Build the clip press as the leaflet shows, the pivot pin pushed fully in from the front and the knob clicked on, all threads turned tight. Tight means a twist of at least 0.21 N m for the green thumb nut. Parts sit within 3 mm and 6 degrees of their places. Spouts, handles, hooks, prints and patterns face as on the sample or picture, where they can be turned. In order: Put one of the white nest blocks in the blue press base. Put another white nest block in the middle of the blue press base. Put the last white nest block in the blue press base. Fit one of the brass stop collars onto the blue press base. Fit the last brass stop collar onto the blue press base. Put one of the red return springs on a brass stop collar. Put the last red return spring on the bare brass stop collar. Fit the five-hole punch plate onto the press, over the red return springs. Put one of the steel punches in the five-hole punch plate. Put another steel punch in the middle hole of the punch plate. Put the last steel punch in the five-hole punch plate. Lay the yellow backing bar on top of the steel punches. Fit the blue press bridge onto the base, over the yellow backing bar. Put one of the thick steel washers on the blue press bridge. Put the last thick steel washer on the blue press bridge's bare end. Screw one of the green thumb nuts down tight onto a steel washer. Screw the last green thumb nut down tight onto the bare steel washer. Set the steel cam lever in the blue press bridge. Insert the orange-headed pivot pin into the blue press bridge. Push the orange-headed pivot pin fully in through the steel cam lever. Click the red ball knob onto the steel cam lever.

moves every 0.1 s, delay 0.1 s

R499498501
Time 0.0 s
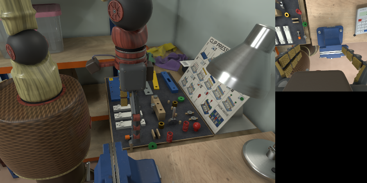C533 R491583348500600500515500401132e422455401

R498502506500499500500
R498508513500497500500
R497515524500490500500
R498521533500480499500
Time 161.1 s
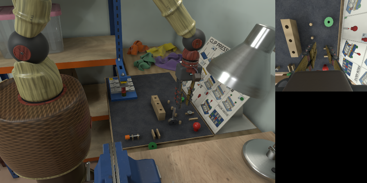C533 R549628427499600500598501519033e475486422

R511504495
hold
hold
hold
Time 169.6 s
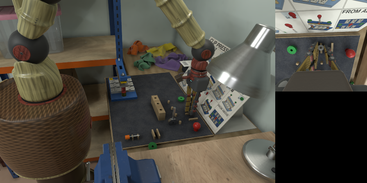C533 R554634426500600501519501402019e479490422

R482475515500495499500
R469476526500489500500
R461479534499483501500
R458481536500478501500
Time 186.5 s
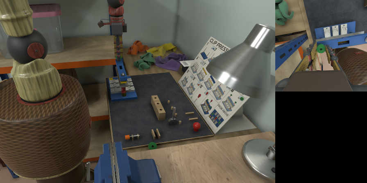C533 R470601500500600500498500400028e420459443

R499503499500514500500
R499503499501511500500
R499499499501511499500
R498497498500508499500
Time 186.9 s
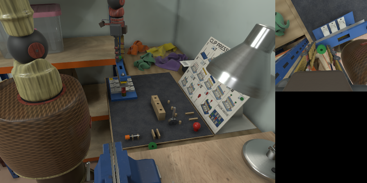C533 R470603500500600500476500403039e420459443

R498497498500494500500
R499499499500477500500
R500499499500461500500
R499499499500451500500
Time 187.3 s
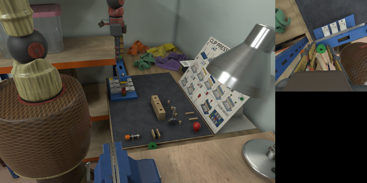C533 R470603500500600500494500400039e420459443

R499498499500446500500
R499498499500445500500
R499498499500445500500
R499499499500446500500
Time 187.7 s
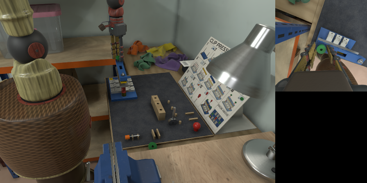C533 R470602500500600500571500430039e420459443

R499499499500446500500
R499499499500445500500
R499498499500445500500
R499498498500446500500
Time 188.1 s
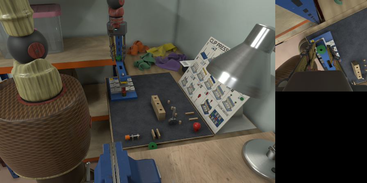C533 R470603500500600500600500500039e420459443

R499498498500446500500
R499499499500445500500
R499499499500445499500
R499499499500445499500
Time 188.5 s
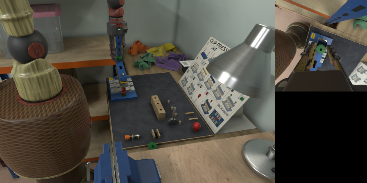C533 R470603500500600500578500562039e420459443

R499498499500446500500
R499498499500446500500
R499498499500446500500
R499498499500447500481
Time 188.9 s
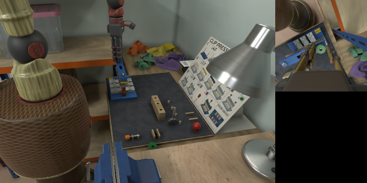C533 R470603500500600500504500600039e420459443

R499498499500454500500
R499499499500464500500
R499499498500479500500
hold
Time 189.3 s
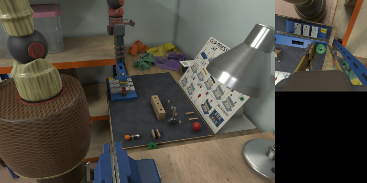C533 R470603500500600500455500589039e420459443

hold
R499498499
hold
hold
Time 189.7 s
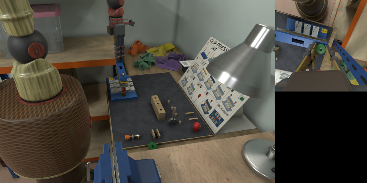C533 R470603500500600500453500588029e420459443

hold
hold
R499498498
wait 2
R499498498500513500500
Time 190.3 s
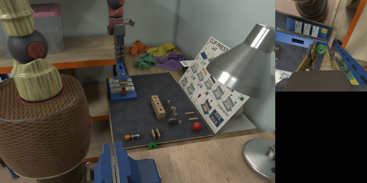C533 R470603500500600500453500588029e420459443

R499498498500527500500
R499498498500541500500
R499498498500549500500
R499498498500553500500
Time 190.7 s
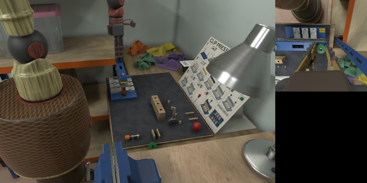C533 R470603500500600500484500599029e420459443

R499498498500555500500
R499498498500555500500
R499498498500555500500
R499498498500555500500
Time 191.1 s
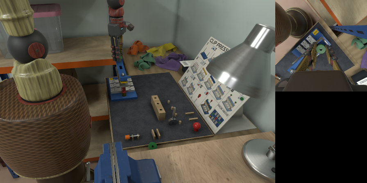C533 R470603500500600500556500583029e420459443

R499498498500555500500
R499498498500555499500
R499498498500555499500
R499498498500554500500
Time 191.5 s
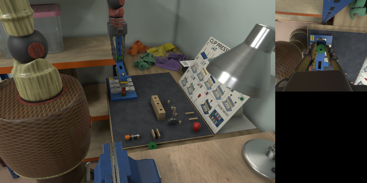C533 R470603500500600500598500520029e420459443

R499498498500554500500
R499498499500555499500
R499498499500555499500
R499498499500555500500
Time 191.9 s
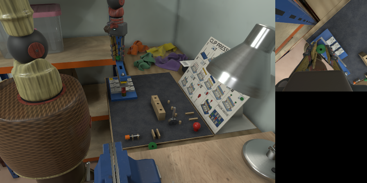C533 R470603499500600500578500438029e420459443

R499498499500554500500
R499498499500554499500
R499498499500553499510
R499498499500546500500
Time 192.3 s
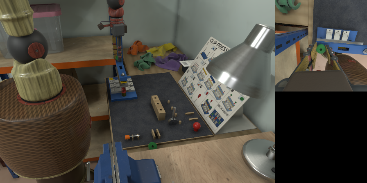C533 R470603499500600500523500403029e420459443

R499498499500534500500
R499498499500508500500
R499498499500482500500
R499498498500461500500
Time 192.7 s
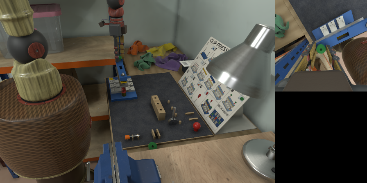C533 R470603500500600500478500402038e420459443

R499498498500451500500
R499499499500447500500
R499499499500446500500
R500499499500445500500
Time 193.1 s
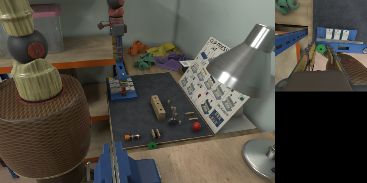C533 R469603499500600500539500408039e420459443

R499498499500445500500
R499498499500445500500
R499498499500446500500
R499499499500446500500
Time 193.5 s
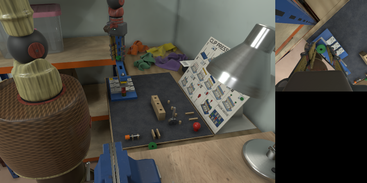C533 R470603500500600500593500462039e420459443

R499499499500445500500
R499498499500445500500
R499498499500446500500
R499498499500446500500
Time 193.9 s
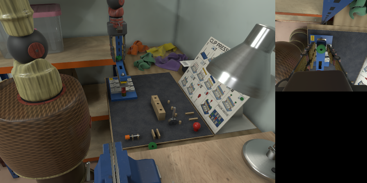C533 R469603500500600500593500537039e420459443

R499499499500445500500
R500498499500445500500
R499498499500446500500
R499498498500446500500
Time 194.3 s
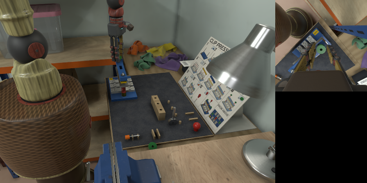C533 R470603500500600500540500591039e420459444

R499499498500447500481
R499498499501454500500
R499498499501464500500
R499498499500479500500
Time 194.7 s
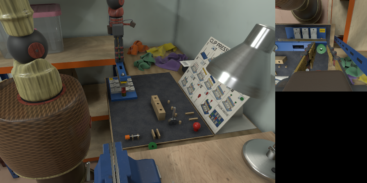C533 R470603500500600500470500595039e420459443

hold
hold
hold
hold
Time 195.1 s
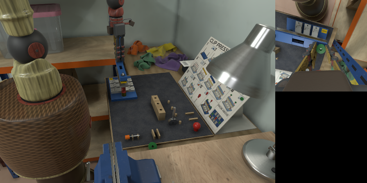C533 R469603500500600500453500588029e420459443

hold
R500499498500513500500
R500499498500527500500
R500499498500541500500
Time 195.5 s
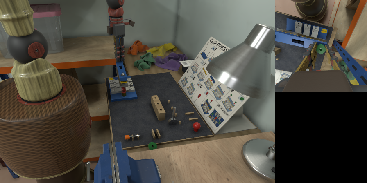C533 R469603500500600500458500591029e420459443

R500499498500549500500
R500499498500554500500
R499499498500555499500
R499499498500555499500
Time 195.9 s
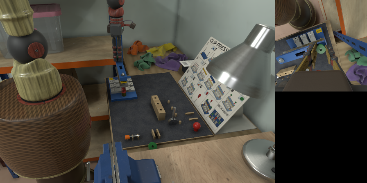C533 R470603500500600500520500598029e420459443

R499499498500553500500
R499499498501541500500
R499499498500528500500
R499499498500520500500
